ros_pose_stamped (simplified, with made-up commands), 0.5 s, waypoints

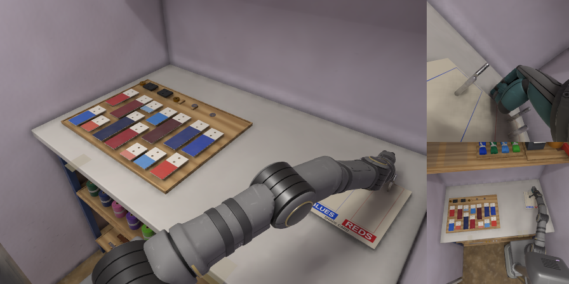R 760 -164 15, 42 -3 -91, 91 -7 42, 0, tips 18 37 67, 15 40 105, 5 37 63. Base. Camera -29 -243 651, 58 53 -62, 65 -76 -4
pose: {position: {x: 0.7598, y: -0.1643, z: 0.0146}, orientation: {x: 0.716, y: 0.664, z: 0.145, w: 0.159}}
gripper: {position: 0.0000}
thumb: {thumb_x: 0.0177, thumb_y: 0.0370, thumb_z: 0.0675}
index: {index_x: 0.0147, index_y: 0.0401, index_z: 0.1046}
middle: {middle_x: 0.0051, middle_y: 0.0365, middle_z: 0.0627}
base: {forward: 0.0000, left: 0.0000, turn_left: 0.000}

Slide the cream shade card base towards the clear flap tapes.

pose: {position: {x: 0.7594, y: -0.1634, z: 0.0021}, orientation: {x: 0.716, y: 0.664, z: 0.145, w: 0.159}}
thumb: {thumb_x: 0.0176, thumb_y: 0.0368, thumb_z: 0.0680}
index: {index_x: 0.0147, index_y: 0.0397, index_z: 0.1049}
middle: {middle_x: 0.0052, middle_y: 0.0363, middle_z: 0.0628}
